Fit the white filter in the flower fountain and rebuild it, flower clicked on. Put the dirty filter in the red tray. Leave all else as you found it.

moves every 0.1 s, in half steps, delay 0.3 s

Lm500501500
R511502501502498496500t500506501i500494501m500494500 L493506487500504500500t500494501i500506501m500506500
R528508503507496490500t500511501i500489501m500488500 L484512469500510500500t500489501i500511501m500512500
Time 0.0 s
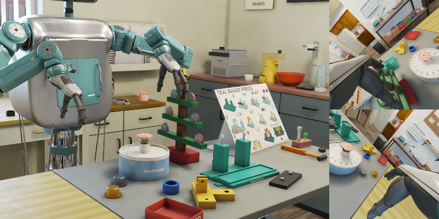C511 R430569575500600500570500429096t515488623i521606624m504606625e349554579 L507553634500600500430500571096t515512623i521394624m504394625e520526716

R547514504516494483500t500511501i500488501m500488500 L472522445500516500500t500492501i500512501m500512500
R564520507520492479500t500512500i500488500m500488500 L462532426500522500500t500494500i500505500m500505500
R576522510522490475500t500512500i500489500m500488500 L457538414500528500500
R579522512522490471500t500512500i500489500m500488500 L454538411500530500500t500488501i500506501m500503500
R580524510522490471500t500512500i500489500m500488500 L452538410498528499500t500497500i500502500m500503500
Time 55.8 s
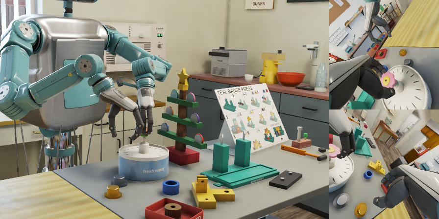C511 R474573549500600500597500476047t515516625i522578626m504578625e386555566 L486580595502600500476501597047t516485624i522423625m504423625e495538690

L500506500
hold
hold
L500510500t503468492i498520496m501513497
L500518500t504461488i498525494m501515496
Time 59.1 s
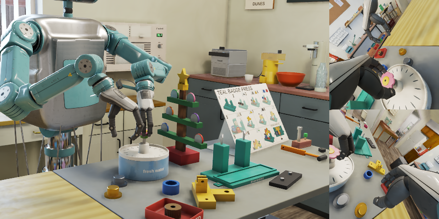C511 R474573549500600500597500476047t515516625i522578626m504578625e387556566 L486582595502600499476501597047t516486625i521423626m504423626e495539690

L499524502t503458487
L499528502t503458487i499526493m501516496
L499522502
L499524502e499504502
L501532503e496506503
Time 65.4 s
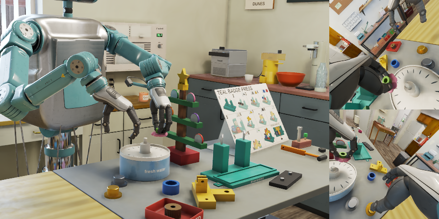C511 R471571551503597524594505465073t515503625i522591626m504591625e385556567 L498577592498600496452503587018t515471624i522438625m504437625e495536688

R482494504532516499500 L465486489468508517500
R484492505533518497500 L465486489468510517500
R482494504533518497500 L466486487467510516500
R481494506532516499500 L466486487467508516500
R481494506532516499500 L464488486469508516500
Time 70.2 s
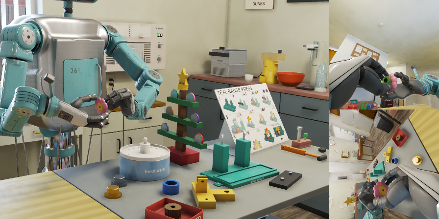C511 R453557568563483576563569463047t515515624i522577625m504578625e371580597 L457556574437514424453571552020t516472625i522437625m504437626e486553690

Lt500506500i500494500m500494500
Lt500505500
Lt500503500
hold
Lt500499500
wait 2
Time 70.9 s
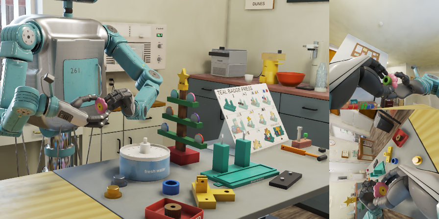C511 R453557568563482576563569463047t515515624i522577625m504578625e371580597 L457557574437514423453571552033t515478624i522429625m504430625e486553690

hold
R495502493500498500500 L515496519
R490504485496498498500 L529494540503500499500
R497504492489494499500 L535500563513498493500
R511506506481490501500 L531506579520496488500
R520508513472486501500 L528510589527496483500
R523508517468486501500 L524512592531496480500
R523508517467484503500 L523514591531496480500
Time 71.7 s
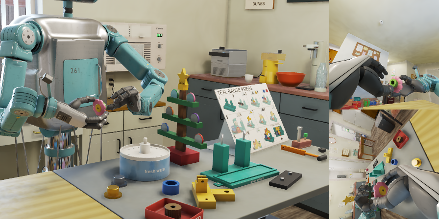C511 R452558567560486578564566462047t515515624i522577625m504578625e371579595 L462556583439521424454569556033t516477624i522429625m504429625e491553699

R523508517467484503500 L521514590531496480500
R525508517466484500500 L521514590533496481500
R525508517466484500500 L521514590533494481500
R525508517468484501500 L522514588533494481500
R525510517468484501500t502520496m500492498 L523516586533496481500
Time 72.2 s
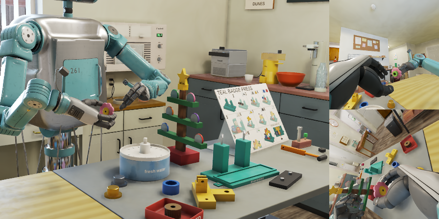C511 R458562571549512587569555454047t515515624i522577625m504578625e373576590 L469561608449551431463559572033t516477624i522429625m504429625e494557727

R525508517468484501500 L522516584532496483500
R524508519466484500500 L520514578529496484500
R524508519466484500500 L515510562524496485500
R524508519467486503500 L510508541516498490500
R524508519467486503500e523492491 L505504521509500496500
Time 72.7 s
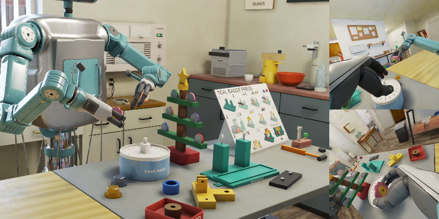C511 R464565576535538585576541450047t516515624i522577625m504578625e377574585 L476566632463577448468542585033t516477624i522429625m504429625e495551747

R526508520468484501500
R525510522468484501500
R523510521466484500500
R523508521466484500500
R525508522468484501500
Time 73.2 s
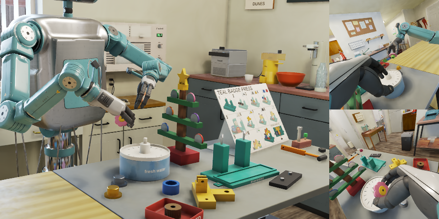C511 R470568581523564574583527451047t516515624i522577625m504578625e382571582 L478568640469584455469535588033t516477624i522429625m504429625e496546754

R525510522468484501500
R525510522468484501500
R525510522468484501500
R524510524466484500500
R522512523466484500500
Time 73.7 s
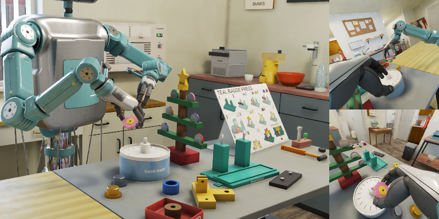C511 R476572586512584553590514458047t516515624i522577625m504578625e388568580 L478568640469584456469535588033t516477624i522429625m504429625e496546754

R522512523468484501500
R524510524468484501500
R524510524468484501500
R522512523468484501500
R518512521470486502500
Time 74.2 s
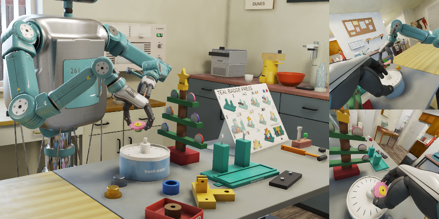C511 R482575591505596527595504469047t516515624i522577625m504578625e394566579 L478568639469584455469535588033t516477624i522429625m504429625e496546754

R515508515477490501500
R511506510487492500500
R506504505494496499500
hold
R500500500500500500500
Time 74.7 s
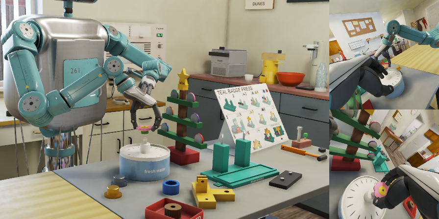C511 R487578595502600502598499480047t516515624i522577625m504578625e401564580 L478568640469584455469535588033t516477624i522429625m504429625e496546754

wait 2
R500510500499500502500
R499518502
R499518502
R499514502
R500512500
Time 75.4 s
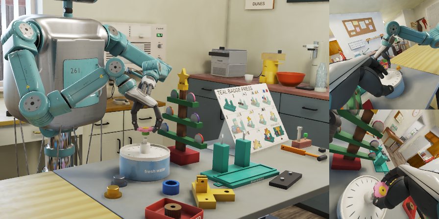C511 R488580595501600499598499482047t516515624i522577625m504578625e401564580 L478568640469584455469535588033t516477624i522429625m504429625e496546754

R500512500
hold
hold
hold
R500508500t502531493i499481496m501488497
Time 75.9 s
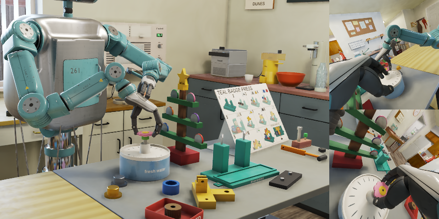C511 R488583596501600499598499482047t516515624i522577625m504578625e400565581 L478568640469584455469535588033t516477624i522429625m504429625e496546754

R500516500t503539489i499475494m501485496
R500518500t503540488i499474494
R500518500t503541487i498473493m500483495
R500524500
R500528500
R498528499
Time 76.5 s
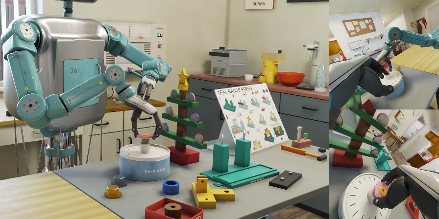C511 R488585596501600499598499482046t516515624i522576625m504577625e399566582 L478568640469584455469535588033t516477624i522429625m504429625e496546754

hold
hold
R496514498t503536490i500478494m501487497
R496502498t502532492i500480496m501488498
R496496498t502529493i500482496m501489498
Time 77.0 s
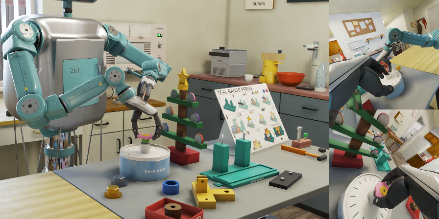C511 R488586596502600499598497482046t516515624i520575625m503577625e399566582 L478568640469584455469535588033t516477624i522429625m504429625e496546754

R498494499t501527494i500484497
R498494499t501525495m501490498
Rt501524495i499485497
Rt501523496
hold
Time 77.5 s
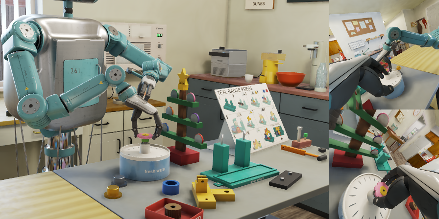C511 R488585596501600499598499482046t516515624i521576625m503577625e399566582 L478568639469584455469535588033t516477624i522429625m504429625e496546754

Rt501522496i499486498
Rt500511498i500493499m500495499
R500504500t500500499i501500500m500500501
R500506500t500499500i500501500m500501500
Rt500499500i500501500m500502500
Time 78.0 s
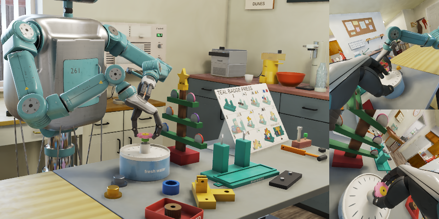C511 R488585596501600499598499482047t516515625i521576625m504577626e399566582 L478568640469584455469535588033t516477624i522429625m504429625e496546754

Rt500498500i499502500m500502499
Rt500498500i500502500m500503500
Rt500496500i500505500m500504500
Rt500498500i500504500m501502500
R500494500t499499500i500502500
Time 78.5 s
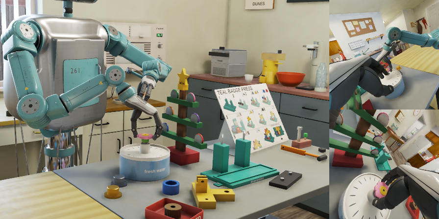C511 R488586596501600499598499482052t516512624i521579626m503580626e399566582 L478568640469584455469535588033t516477624i522429625m504429625e496546754

R499484497t499501500
R500476496501500503500
R500478496
R501484498
hold
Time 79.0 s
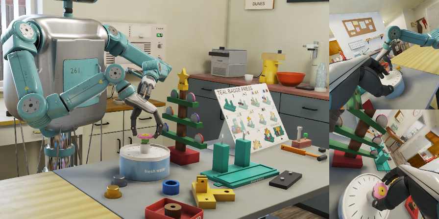C511 R488583595501600500598499482057t515510624i521583626m504583626e399566581 L478568640469584455469535588033t516477624i522429625m504429625e496546754

hold
hold
R498500499t500506500i500495500m500494500
Rt500512500i500489500m500488500
Rt500512500i500488500m500488500
Rt500511500i500487500m500487500
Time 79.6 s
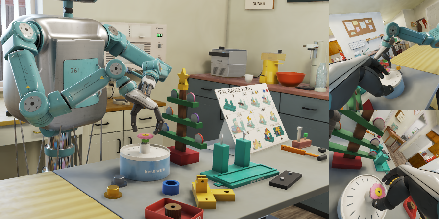C511 R488581595500600500598500482056t515511624i521583626m504583626e401564581 L478568640469584455469535588033t516477624i522429625m504429625e496546754

Rt500509500i500494500m500494500
Rt500502500i500494500m500495500
Rt500503500
Ri500497499m500498499
Rt501508498i500494498m500496498
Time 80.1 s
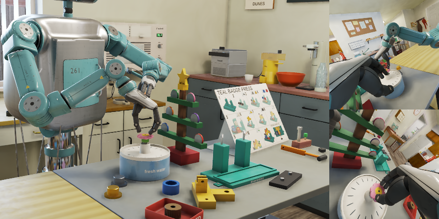C511 R487581595500600500598500482025t515526624i521567626m504567626e401564581 L478568640469584455469535588033t516477624i522429625m504429625e496546754

R500502500t500501500i500499500m500499500
R500508500t500506499i500497500m500498500
R500514500t500509498i499495499m500497500
R500518500t500499500i500502500m500501500
R500520500t500496501
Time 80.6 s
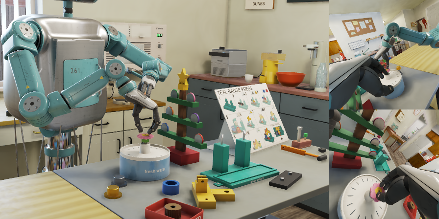C511 R487581595500600500598500482017t516530624i521562625m504563625e401564581 L478568640469584455469535588033t516477624i522429625m504429625e496546754

R498526499500500500500t500493502i500506502
R498532499t500492502i500506502m500503501
R498540499t500492502i500506501m500503501
R498546499t500491502i500508501
Rt500490503i500508502m499504502
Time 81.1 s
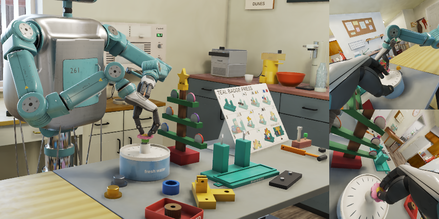C511 R488582595502600500598498482012t515534623i521561624m504563624e400565581 L478567640469584455469535588033t516477624i522429625m504429625e496546754

Rt500490503i501508502 L505502496500500500500
Rt500496502i500503501m500502501
R496546498t501503500i500498500m500499500
Rt501507499i500496499m500498500
R496538498t501504499i500498499m500501500
R496524498t500492501i500508501m500510501
R496510498t500479502i500520502m500517502
R498498499t500474502i500524501m500522501
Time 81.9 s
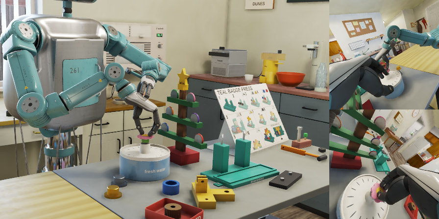C511 R488583595502600500598498482014t515533623i521562624m504562624e400565581 L477568640469584455469536588033t516477624i522429625m504429625e496546754

R498492499t500473501i500525501m500521501
Ri500516499m500514499
Rt500496500i500504500m500504500
Ri500498500m500499500
Rt500503500m500497500
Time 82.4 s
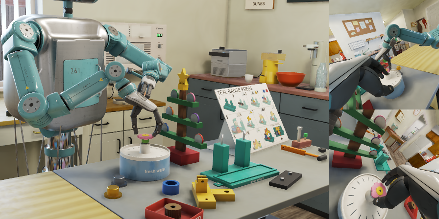C511 R487582595500600500598500482057t515511624i521583625m504583625e400565581 L478568639469584455469535588033t516477624i522429625m504429625e496546754

Rm500498500
Rt500501500
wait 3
R500504500
R500512500
R501518503
R501518503
R501514503
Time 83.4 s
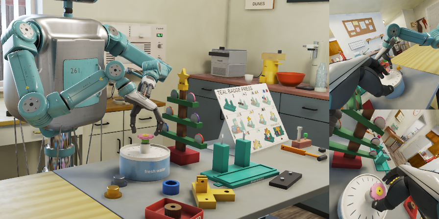C511 R487582595500600500598500482063t515508624i521586625m504586625e400565581 L478568639469584455469536588033t516477624i522429625m504429625e496546754

hold
hold
hold
Rt500505500i500495500m500495500
hold
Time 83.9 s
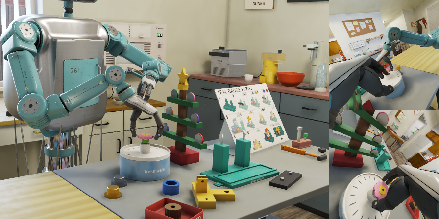C511 R488585595500600500598500482063t515508624i521586625m504586625e399566582 L478568639469584455469536588033t516477624i522429625m504429625e496546754

Rt500505500i500495500m500495500
Rt500504500i500495500m500495500
Rt500504500i500495500m500495500
Rt500504500i500499500m500499500
Rt500506500i500496500m500499500
Rt501514498i500492499m500496499
Rt501520497i500487499m500493499
hold
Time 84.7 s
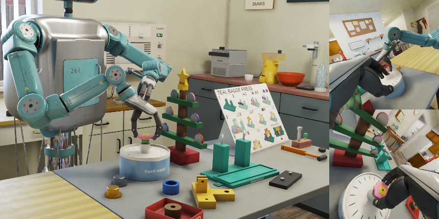C511 R488585595500600500598500482050t515514625i521579625m504580625e399566582 L478568639469584455469536588033t516477624i522429625m504429625e496546754

Rt501520497i499486498m500491499
Rt501520496
Rm501492498
hold
hold
R500498500
R500496500
R500494500
R500492500
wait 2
R500498500t500510499i500493499m500496499
R500502500t500501500i500500501m500499500
Rt500499500i500501500m500501500
R498502499t500499500i500502500m500502500
Rt500499500i500502500m500503500
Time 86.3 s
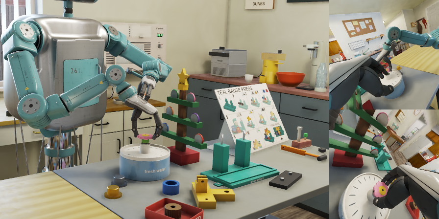C511 R488585595500600500598500482048t516515624i521578626m504578625e399566582 L478568639469584455469535588033t516477624i522429625m504429625e496546754

Rt500498500i500503500m500503500
Rt500492500i500507500m500507500
Rt500493500
Rt500495500m500504500
R500496500
R496476498
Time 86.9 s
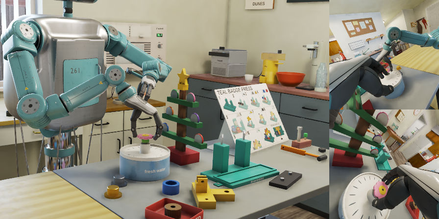C511 R488585595500600500598500482060t516509625i521585626m504585626e399566582 L478568639469584455469536588033t516477624i522429625m504429625e496546754

R491452495500496500500
R471438482500490500500
R450432470500482500500
R440434464502478501500
R441440467502478501500
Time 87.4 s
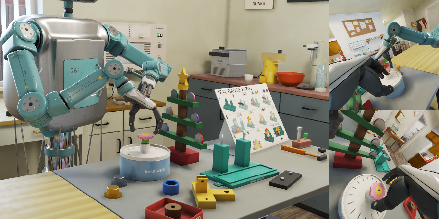C511 R486579594500600500599500484066t515506625i521587626m504587625e400564580 L478568639469584455469536588033t516477624i522429625m504429625e496546754

R453454473500482500500
R467468481499488502500
R482484491
R495494497
hold
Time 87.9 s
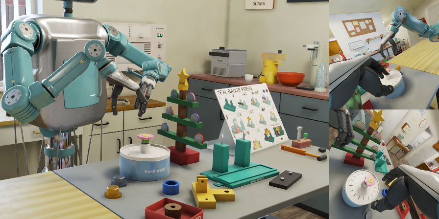C511 R472564586501600500600499501066t515506625i521587626m504587625e392558570 L478568639469584455469536588033t516477624i522429625m504429625e496546754

hold
hold
hold
hold
hold
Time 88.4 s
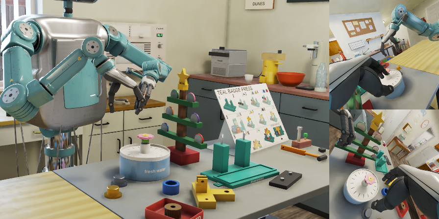C511 R471562586500600500600500502066t515506625i521587626m504587625e391557568 L478568639469584455469535588033t516477624i522429625m504429625e496546754

hold
hold
hold
hold
hold
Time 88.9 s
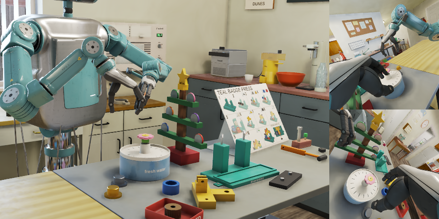C511 R471562586500600500600500502066t515506625i521587626m504587625e391557569 L478568639469584455469536588033t516477624i522429625m504429625e496546754

done
